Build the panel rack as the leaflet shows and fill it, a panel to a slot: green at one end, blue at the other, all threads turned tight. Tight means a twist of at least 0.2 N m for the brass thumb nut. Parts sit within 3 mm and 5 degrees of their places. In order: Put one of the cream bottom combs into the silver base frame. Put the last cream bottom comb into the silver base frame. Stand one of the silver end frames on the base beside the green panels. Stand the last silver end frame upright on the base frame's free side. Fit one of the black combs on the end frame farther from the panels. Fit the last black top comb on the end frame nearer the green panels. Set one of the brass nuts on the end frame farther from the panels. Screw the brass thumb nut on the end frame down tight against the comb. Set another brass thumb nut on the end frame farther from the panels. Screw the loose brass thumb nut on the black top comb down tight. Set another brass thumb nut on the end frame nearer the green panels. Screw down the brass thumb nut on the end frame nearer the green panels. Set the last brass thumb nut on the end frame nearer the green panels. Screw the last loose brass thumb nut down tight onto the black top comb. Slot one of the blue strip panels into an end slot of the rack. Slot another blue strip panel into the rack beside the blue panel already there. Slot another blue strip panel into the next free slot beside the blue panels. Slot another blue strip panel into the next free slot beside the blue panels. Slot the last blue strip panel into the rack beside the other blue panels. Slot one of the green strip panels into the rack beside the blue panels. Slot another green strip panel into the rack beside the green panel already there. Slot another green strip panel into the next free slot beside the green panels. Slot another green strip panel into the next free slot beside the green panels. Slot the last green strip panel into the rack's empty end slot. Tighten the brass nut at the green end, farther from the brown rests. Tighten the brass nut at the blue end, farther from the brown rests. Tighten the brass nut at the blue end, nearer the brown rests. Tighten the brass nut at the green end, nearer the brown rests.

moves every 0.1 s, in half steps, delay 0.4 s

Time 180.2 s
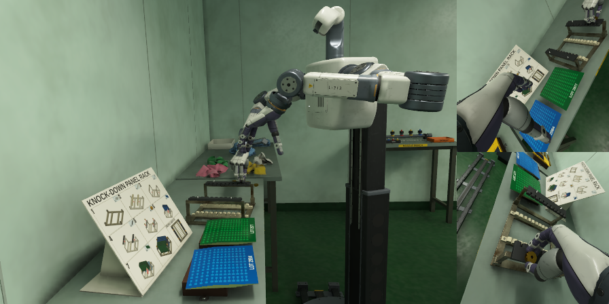C509 R513592636500600500453500412017t513530624i524562625m505564625r490543556l478541551e551504724 L525536500500600500581500441096t515512623i521394624m504394625r487393622l472396602e620497458

Rt507518495i498490497m500492497
Rt499500500i499500500m500500501
Rt499498500i499503500m500502500
Rt500497500i499504500m500504500
Rt501490500i499511500m500511500r500499502l500499501
Rt503488500i500513500r500498506l501498505
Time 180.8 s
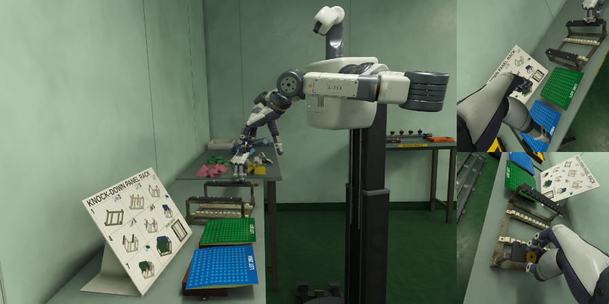C509 R513592636500600500449500414017t513530624i525561625m505564625r490543556l478541551e551504725 L525536500500600500581500441096t515512623i521394624m504394625r487393622l472396602e620497458

Rt502492500i499509500m501506500r500498506l500499504
Rt502498500i499503500r500497504l500499503
Rr500500504l500499504
Ri500499500l501499504
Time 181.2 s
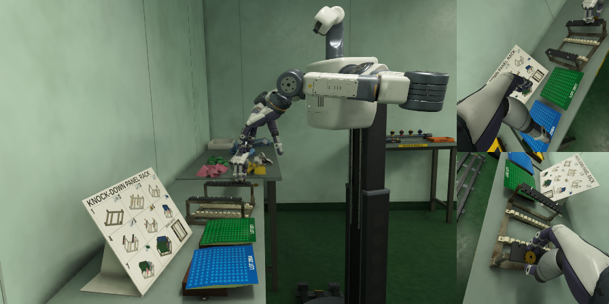C509 R512592636500600500448500415028t512525624i524567626m505569625r490542556l478541551e551504725 L525536500500600500581500441096t515512623i521394624m504394625r487393622l472396602e620497458

Rr500501503
hold
R500486500l500500501
R500460500
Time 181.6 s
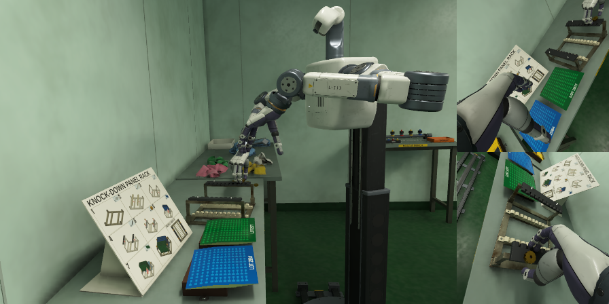C509 R513592636500600500448500415043t515518624i523576626m506575625r490539563l478539556e551504725 L525536500500600500581500441096t515512623i521394624m504394625r487393622l472396602e620497458

R500434500
R501414498
R501414498
R501424498
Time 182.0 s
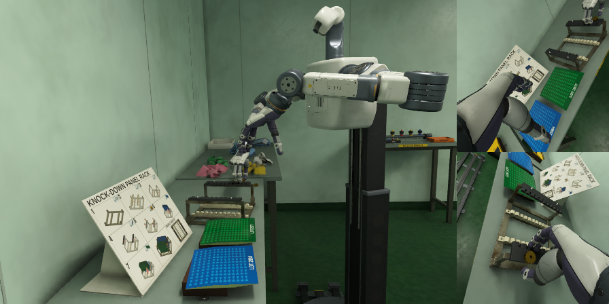C509 R513591636500600500448500415042t515518624i523575626m506575625r490540566l479539559e552504725 L525536500500600500581500441096t515512623i521394624m504394625r487393622l472396602e620497458

R500450500
R500476500
hold
hold
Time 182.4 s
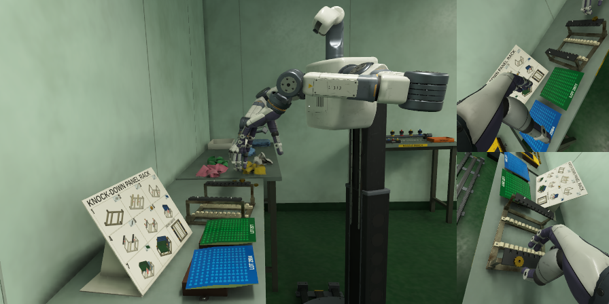C509 R513576636500600500448500415042t515518624i523575626m506575625r490540566l479539560e555497728 L525536500500600500581500441096t515512623i521394624m504394625r487393622l472396602e620497458

hold
R501502503
R500506510503498499500
R501512520507498497500
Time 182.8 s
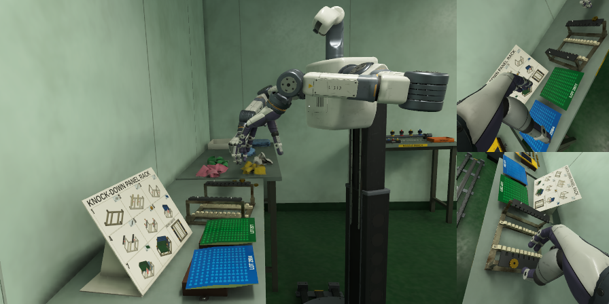C509 R513569636500600500448500415042t515518624i523575626m506575625r490540566l479539560e556495729 L525536500500600500581500441096t515512623i521394624m504394625r487393622l472396602e620497458

R503520531511496495500
R506526545513494495500
R509530554514490493500
R512532564517488490500
R518536573518486488500
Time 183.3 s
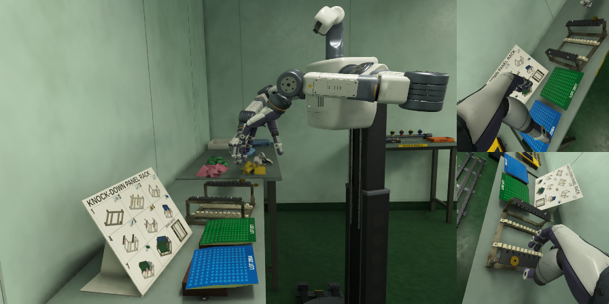C509 R513570638501600502449502414042t515518624i523575626m506575625r490540566l479539560e557495729 L525536500500600500581500441096t515512623i521394624m504394625r487393622l472396602e620497458

R522536581517484485500
R528534587516480484500
R531530589512478482500
R536526592510476482500
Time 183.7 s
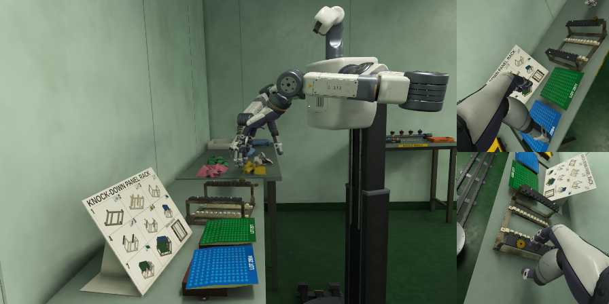C509 R514576649505599512454513412042t515518624i523575626m506575625r490540566l479539560e560493730 L525536500500600500581500441096t515512623i521394624m504394625r487393622l472396602e620497458

R538522594507474483500
R539516592502474482500
R541510589498474482500
R539502585493474486500e521470505 Le498500499
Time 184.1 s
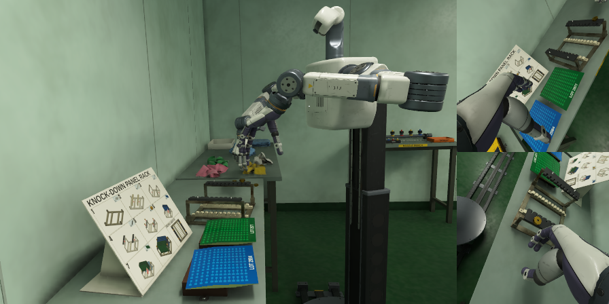C509 R520583666513596524468527409042t515518624i523575626m506575625r490540566l479539560e565490732 L525536500500600500581500441096t515512623i521394624m504394625r487393622l472396602e620497458

R536496578489474488500e519466504
R533490576484476492500e516464501
R527486567482478498500e521466502
R522482561480480501500e513468499
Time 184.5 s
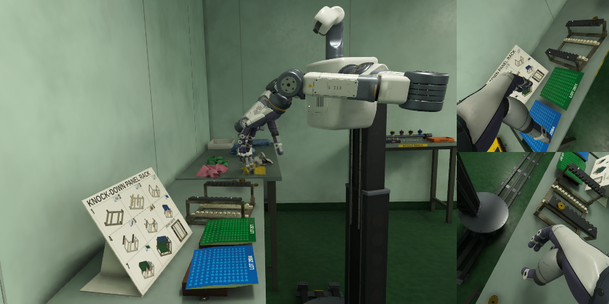C509 R528586685520594529488532406042t515518624i523575626m506575625r490540566l479539560e570486734 L525536500500600500581500441096t515512623i521394624m504394625r487393622l472396602e620497458

R517480557481482504500e511468498
R510476553481484506500e511470498
R504476547482484509500e511474498
R501476542482486512500e505474496
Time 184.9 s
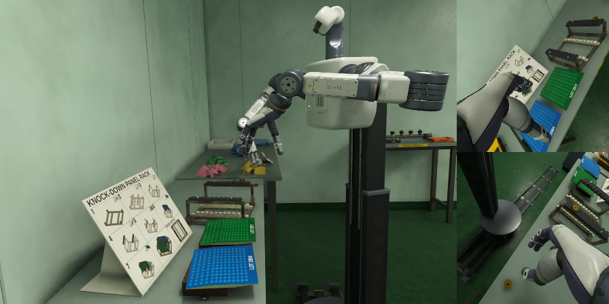C509 R535584700521595523505522403042t515518624i523575626m506575625r490540566l479539560e574478735 L525536500500600500581500441096t515512623i521394624m504394625r487393622l472396602e620496458

R497476537484488516500e505474496
R494478530487490515500e505476496
R492480526490492515500e501480496
R494484520492494512500e502486497
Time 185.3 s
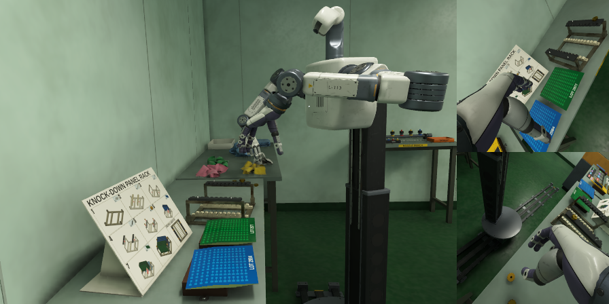C509 R537580710516598512516510402042t515518624i523575626m506575625r490540566l479539560e577472734 L525536500500600500581500441096t515512623i521394624m504394625r487393622l472396602e620497458

R494486515494496508500e499488497
R496492509495498507500
R498496506498498503500
hold
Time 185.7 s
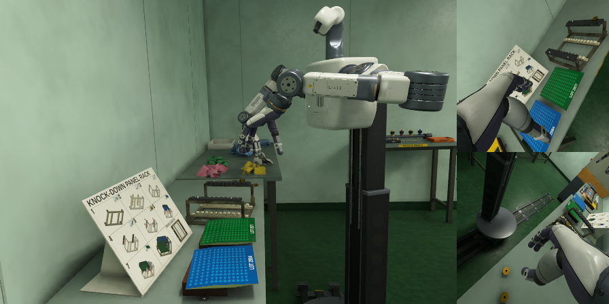C509 R536576716505600503523502403042t515518624i523575626m506575625r490540566l479539560e578468733 L525536500500600500581500441096t515512623i521394624m504394625r487393622l472396602e620497458

hold
hold
R500530500
R500564500
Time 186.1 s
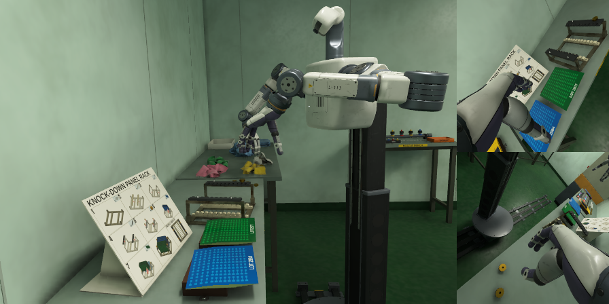C509 R535573718500600500525500403042t515518624i523575626m506575625r490540566l479539560e578466733 L525536500500600500581500441096t515512623i521394624m504394625r487393622l472396602e620497458

R500600500
R499616502
R500618500
R500610500
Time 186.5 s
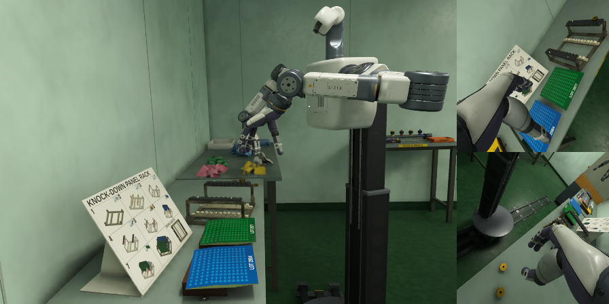C509 R535577718500600500525500403042t515518624i523575626m506575625r490540566l479539560e577467733 L525536500500600500581500441096t515512623i521394624m504394625r487393622l472396602e620497458

R501592498
R501568498
R500538500
hold
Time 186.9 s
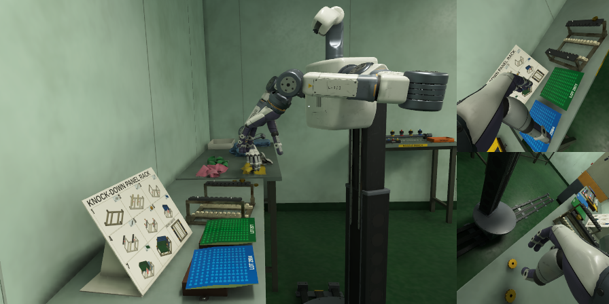C509 R534599719500600499525499403042t515518624i523575626m506575625r490540566l479539560e570483734 L525536501500600500581500441096t515512623i521394624m504394625r487393622l472396602e620497458

hold
hold
hold
R500518500
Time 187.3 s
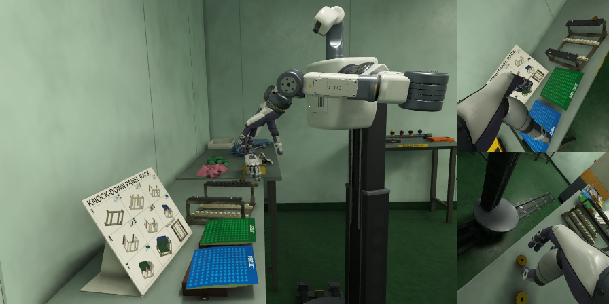C509 R535612718500600500525500403042t515518624i523575626m506575625r490540566l479539560e566495732 L525536500500600500581500441096t515512623i521394624m504394625r487393622l472396602e620497458

R502536501
R502544501
R501538503
R500524500
hold
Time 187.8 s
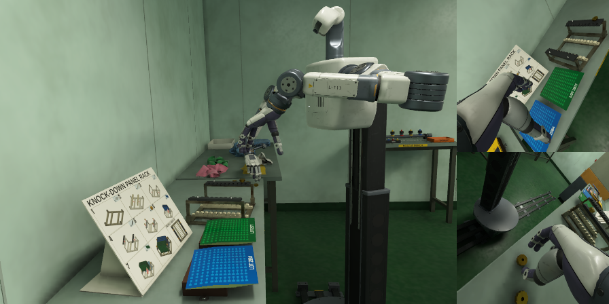C509 R535612719500600500525500403042t515518624i523575626m506575625r490540566l479539560e566496732 L525536500500600500581500441096t515512623i521394624m504394625r487393622l472396602e620497458

hold
hold
Rt500505500i500495500m500495500
hold
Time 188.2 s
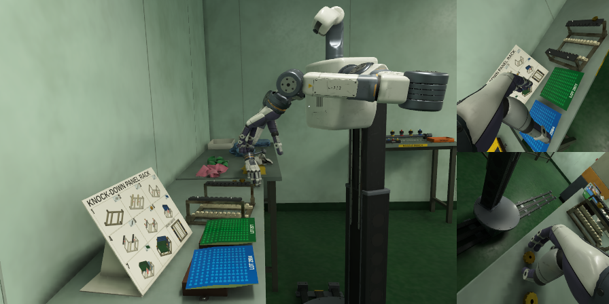C509 R535620719500600500525500403042t515518624i523575626m506575625r490540566l479539560e564503730 L525536501500600500581500441096t515512623i521394624m504394625r487393622l472396602e620497458

Ri500494500m500495500
Rt500504500i500494500m500495500
Rt500504500i500494500m500495500
Rt500504500i500494500m500495500
Rt500504500i500494500m500495500
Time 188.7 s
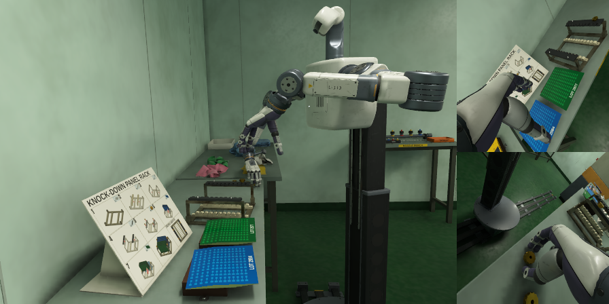C509 R535620719500600500525500403035t515521624i523572626m506572625r490540566l479539560e564503730 L525536500500600500581500441096t515512623i521394624m504394625r487393622l472396602e620497458

Rt500504500i500494500m500495500
Rt500499500i500499500m500495500
Rt500502499i500497499m500499499
Rt501511497i499494498m500497498r500500499l500501499
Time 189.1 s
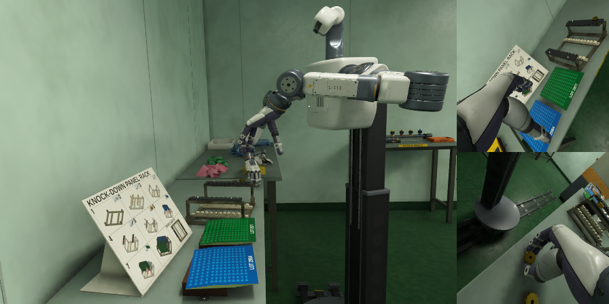C509 R535620719500600500525500403024t515526624i524565626m506566625r490540566l479539560e564503730 L525536500500600500581500441096t515512623i521394624m504394625r487393622l472396602e620497458

Rt502519495i499491497m500495497r500500497l501500497
R498488496t502516496l501501497
R494464491500496500500m500494498r500500497
R480446476500488500500r500500497l501500498
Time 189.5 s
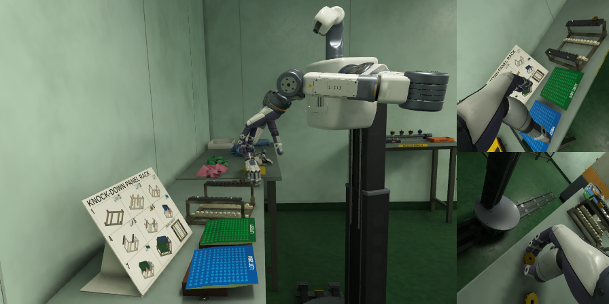C509 R535620719500600500525500403022t515525625i524562626m506562626r490540566l479539560e564503730 L525536500500600500581500441096t515512623i521394624m504394625r487393622l472396602e620497458

R462440452500476500500t502515496l500500498
R448446431501466498500t502516496i498491497r500500497l500500498
R437452418501458498500t502518495i498490497m499493497l500500498
R432456412500456500500t503520494i497489496m499492496r500501497l500501498
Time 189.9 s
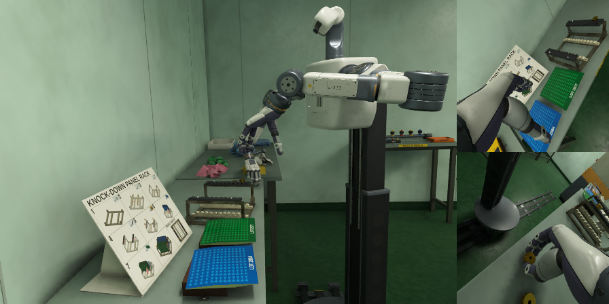C509 R534617718500600500526500403019t515528624i525561626m506562625r490540563l479540556e565500731 L525536501500600500581500441096t515512623i521394624m504394625r487393622l472396602e620497458

R429456408498454499500l500501498
R431456409498454499500
R431456409500454500500r499501498l500501499
R431456409500456500500
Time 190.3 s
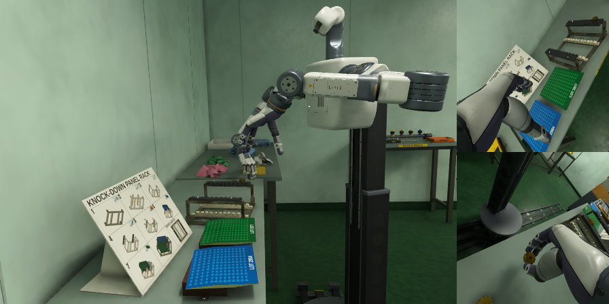C509 R525606706500600501546500411018t515528624i525561626m506562625r491540559l479540554e563498731 L525536500500600500581500441096t515512623i521394624m504394625r487393622l472396602e620497458

R431456409500456500500e425532446
R431456409500456500500e424532438
R431456407500454500500e419526428
R432460408500454500500
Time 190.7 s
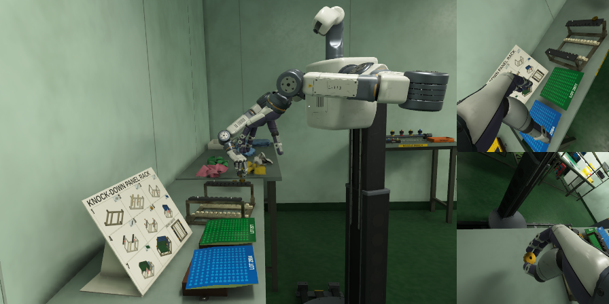C509 R511597687500600500572500430018t515528624i523561626m505561624r490541557l479541552e554506725 L525536501500600500581500441096t515512623i521394624m504394625r487393622l472396602e620497458

R432462408502454501500
R431472407502454501500
R431484409500456500500
R443504424500464500500
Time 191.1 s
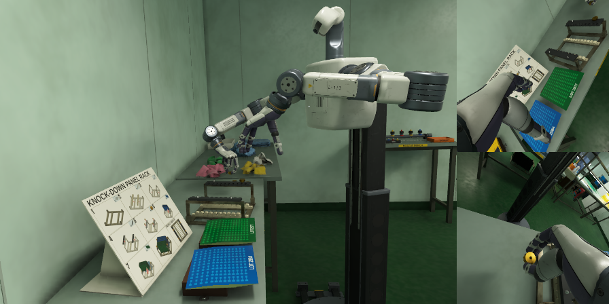C509 R497588669500600500590500456018t515528624i523561626m505561624r490542556l478541551e539513713 L525536500500600500581500441096t515512623i521394624m504394625r487393622l472396602e620497458

R463524448500478500500
R484528477500490500500
R495516494
hold
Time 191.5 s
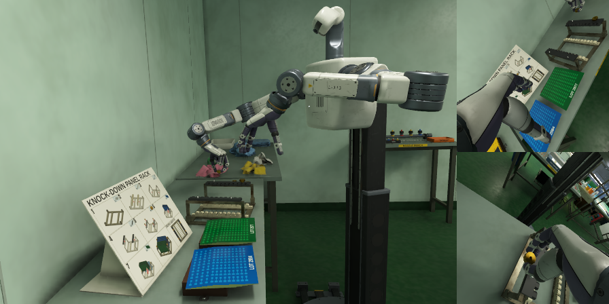C509 R484583651500600500599500486018t515528624i523561626m505561624r490542556l478541551e523516693 L525536500500600500581500441096t515512623i521394624m504394625r487393622l472396602e620497458

hold
Rt501520494m500493498r500501500l500500499
R500502500502500501500
R502508501502500504500
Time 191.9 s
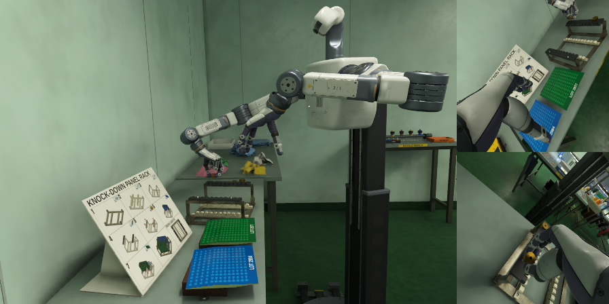C509 R478587643501600500600499497018t515528624i523561626m505561624r490542556l478541551e518518681 L525536500500600500581500441096t515512623i521394624m504394625r487393622l472396602e620497458

R503516502501500506500
R503518502502500504500
R502518501
hold
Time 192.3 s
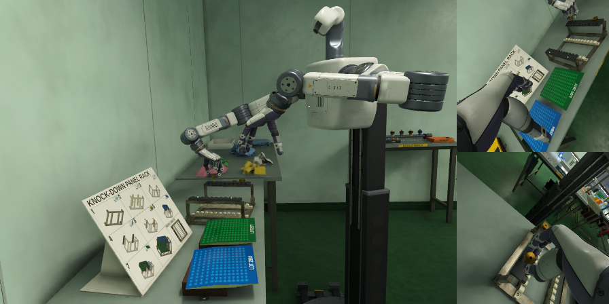C509 R478587644500600500600500497018t514528624i523561626m505562625r490542556l478542551e518518682 L525536500500600500581500441096t515512623i521394624m504394625r487393622l472396602e620497458

hold
hold
R500502500
Rt504520494
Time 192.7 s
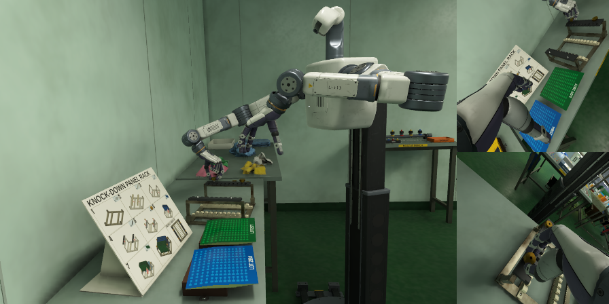C509 R479590644497600502600503497018t513528624i523561626m505562625r490543556l478541551e519519682 L525536501500600500581500441096t515512623i521394624m504394625r487393622l472396602e620497458

hold
R500502500498520499500
R500502500498550496500e510502521
R499502502498582496500
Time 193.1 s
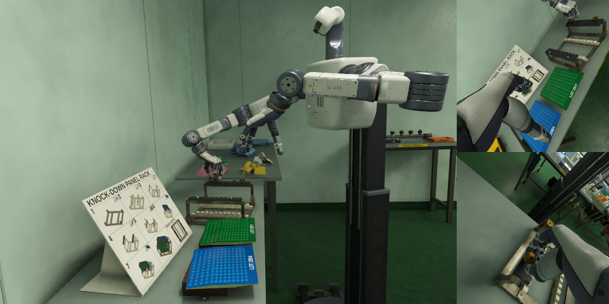C509 R479590644498600502600502497018t513528624i523561625m505562625r490543556l478541551e519519682 L525536500500600500581500441096t515512623i521394624m504394625r487393622l472396602e620497458

R500502500498604499500
R502502501497616501500
R502502501499620502500e562498593
R500502500500620500500
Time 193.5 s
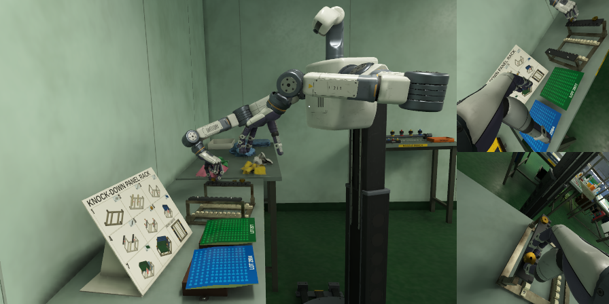C509 R479591644500600501597501475018t514528624i523561625m506561625r490543556l478541551e519520683 L525536500500600501581500441096t515512623i521394624m504394625r487393622l472396602e620497458

R500502500500620500500
R500502500497616501500
R500502500499610502500
R500502500499598502500
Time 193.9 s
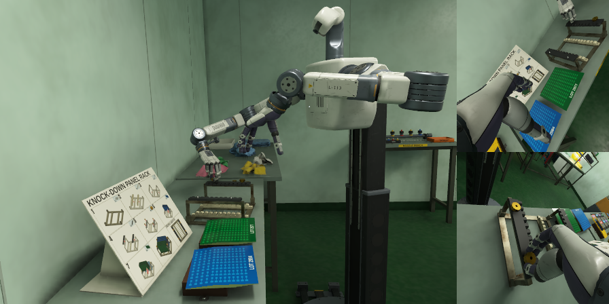C509 R479591644500600501551501414018t514528624i523561625m506562625r490543556l478541551e529521698 L525536501500600500581501441096t515512623i521394624m504394625r487393622l472396602e620497458

R500502500499584502500
R500502500497574501500
R501502498498568499500
R503502499500566500500t505520494m500492496
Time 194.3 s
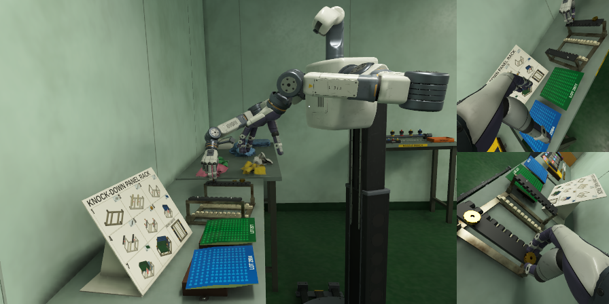C509 R479591644501600501477501403018t513528624i523561625m506562625r490543556l478541551e541517713 L525536500500600501581501441096t515512623i521394624m504394625r487393622l472396602e620497458

R503502499500568500500
R503502499500578500500
R501502498500590500500
R501502498502604501500
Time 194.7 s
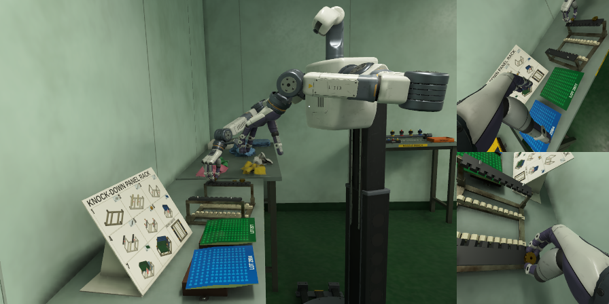C509 R478591643501600500433500426018t513528624i523561625m506562625r490543556l478541551e546514718 L525536500500600500581500441096t515512623i521394624m504394625r487393622l472396602e620497458

R500502500502614501500
R500502500502618501500
R500502500500620500500e472580410
R500502500501620498500
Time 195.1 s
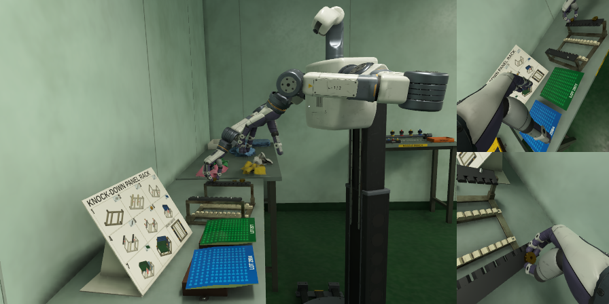C509 R478591643501600499404501473018t514528624i523561625m506562625r490543556l478541551e549520717 L525536501500600500581500441096t515512623i521394624m504394625r487393622l472396602e620497458

R500502500501620498500
R501502498503596499500
R501502498504552498500
hold
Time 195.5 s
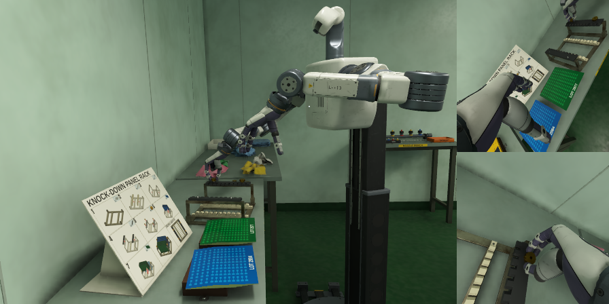C509 R478591644499600498414500552018t514528624i523561625m506562625r490543556l478541551e546535704 L525536500500600500581500441096t515512623i521394624m504394625r487393622l472396602e620497458

hold
hold
hold
R501502498500494500500t503514496i499492497m500494498
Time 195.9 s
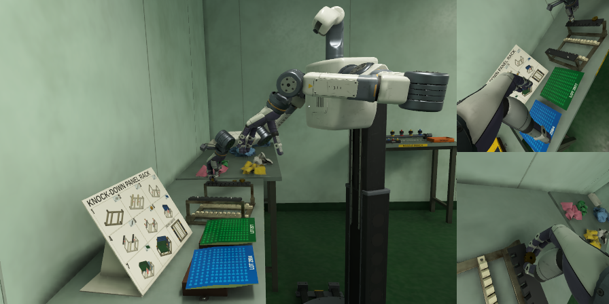C509 R478591644499600500453500588018t515528624i523561625m506562625r490543556l478541551e542545688 L525536500500600500581500441096t515512623i521394624m504394625r487393622l472396602e620497458

R503502499500482500500t501504499i500498499m500498499e501488523
R502502501498444499500t500499500i500501500m500501500
R501500503498404499500t499497500i499503500m500504500
R501500503500380500500t499495500i499506500m500506500
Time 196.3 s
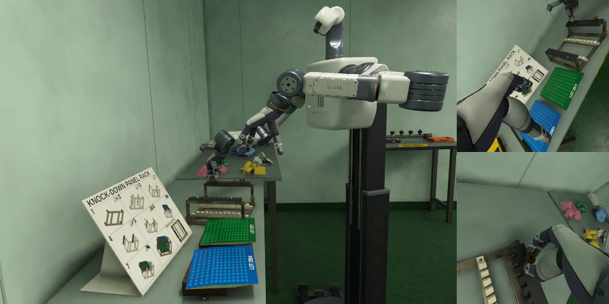C509 R478591644500600500452500588018t515528624i524561625m506562625r490543556l478541551e541545687 L525536501500600500581500441096t515512623i521394624m504394625r487393622l472396602e620497458

R502498501500376500500t499494500i500509500m500507501r500499504l500499501e532420602
R501498498498374499500t500497500i500506500l501498505
R501496498497378501500t500500501i500502500m501503500r500498507l501499504
R501496498497384501500t500501500l501499506
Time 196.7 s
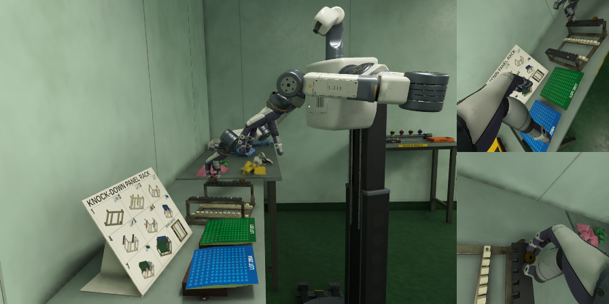C509 R478591644500600500419500558024t515525624i523565626m506565625r490543556l478541551e543540697 L525536500500600501581500441096t515512623i521394624m504394625r487393622l472396602e620497458

R498496499497396501500t500501500r500499505e492428533
R497496501497412501500r500500502l500499504
R496496502497422501500r500500502l500500502e477452506
R496498502497430501500e472458498
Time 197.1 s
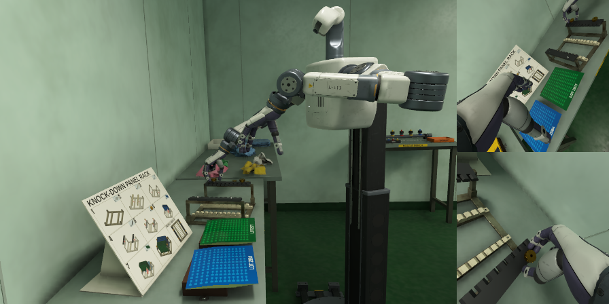C509 R479591643501600501403501477034t515522625i523571626m506571625r490541562l479540555e549525714 L525536500500600500581500441096t515512623i521394624m504394625r487393622l472396602e620496458

R494496501499432502500
R497498501499430502500
R501498498497426501500
R499498497498414499500
